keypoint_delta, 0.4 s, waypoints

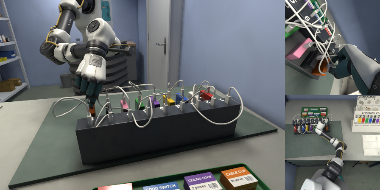R -158 208 448, -33 94 -10, 26 -2 -97, 1, tips 12 34 124, 16 54 126, 7 45 63, -10 43 56, -22 41 51. Base. Camera 347, -1 39 92, 100 2 0

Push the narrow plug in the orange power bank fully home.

R499503499502499499499500508t504504498i501499497m500499506r500498506l501498506 B500500500
